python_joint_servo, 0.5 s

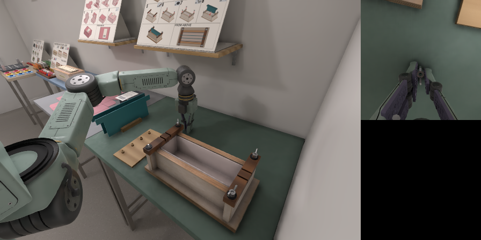R joints -53 104 91 93 76 89 -52, 764 50 19, 0 0 -100, -20 98 0, 11. Torso joints 618. Base. Camera 252 -349 478, 64 55 -54, 62 -78 -5
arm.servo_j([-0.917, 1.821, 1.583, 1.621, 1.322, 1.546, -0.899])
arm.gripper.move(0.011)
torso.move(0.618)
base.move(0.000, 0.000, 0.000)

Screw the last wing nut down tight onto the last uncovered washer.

arm.servo_j([-0.952, 1.847, 1.558, 1.664, 1.294, 1.557, -0.958])
arm.gripper.move(0.000)
